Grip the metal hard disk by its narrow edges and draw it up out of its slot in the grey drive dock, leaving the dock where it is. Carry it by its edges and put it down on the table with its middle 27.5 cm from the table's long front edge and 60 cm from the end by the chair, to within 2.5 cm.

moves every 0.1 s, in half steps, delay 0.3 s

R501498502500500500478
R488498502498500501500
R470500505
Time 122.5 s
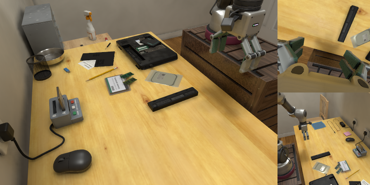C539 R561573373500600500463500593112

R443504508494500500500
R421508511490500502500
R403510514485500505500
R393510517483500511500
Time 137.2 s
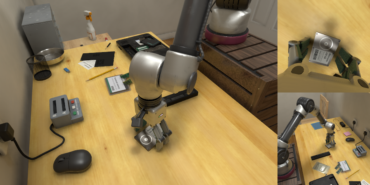C539 R500623348500600500434500575089

R501506502
R501496502
hold
hold
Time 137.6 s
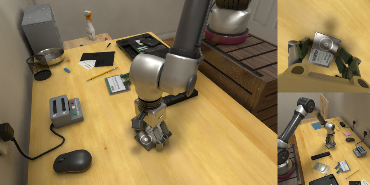C539 R500624348500600500434500575090

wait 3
R502494499498500501460
R502490499498502501460
R501492502500502500460
R501494502500500500500
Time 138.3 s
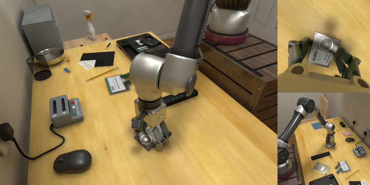C539 R500624348500600500434500575089

R501498502
R501496502500500500460
R503500501500500500490
R503500501500500500490
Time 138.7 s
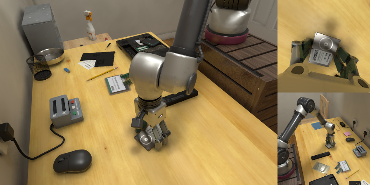C539 R500623348500600500434500575069

R503494501500500500490
R501488502
R501476502
R501466502
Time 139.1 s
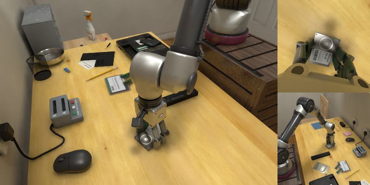C539 R500623348500600500434500575069

R503464501
R503470501
R501482502
R500490500
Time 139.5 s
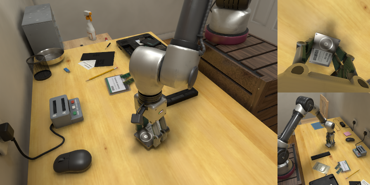C539 R500618348500600500434500575069

hold
hold
R516494509
R533492516
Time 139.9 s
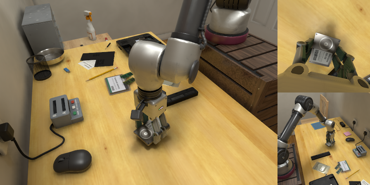C539 R500616348500600500434500575069

R553492523498500501500
R566496529
R568498529
R563502526500500500500
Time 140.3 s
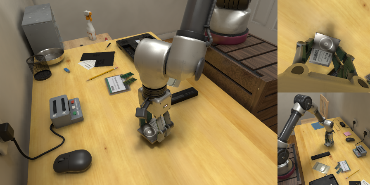C539 R506615350500600499434500575069

R551506522
R541508519
R531510514
R522512509
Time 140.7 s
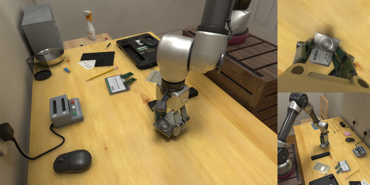C539 R518617355499600499434500575069

R511514507
R503514503
R501512502
R501512502
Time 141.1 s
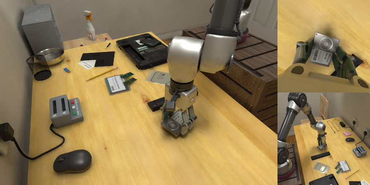C539 R523620357499600499434500575069

R501510502
R500506500
R502502499
hold
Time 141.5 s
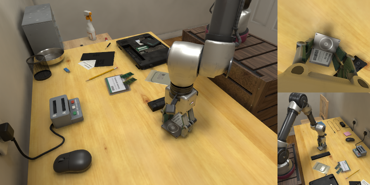C539 R523623358500600499434500575069

hold
R501496502500500500500
hold
hold
hold
R501498502500500500520
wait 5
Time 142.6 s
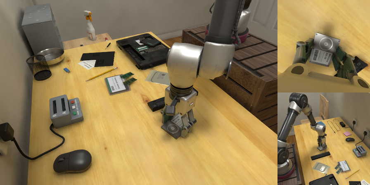C539 R523623358500600499434500575069

R502496499
hold
hold
hold
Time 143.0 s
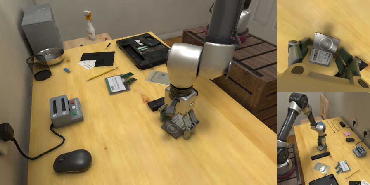C539 R523623358500600500434500575089

hold
R501498502
hold
R501494502
R501484502
R501470502
R503454501
R503436501
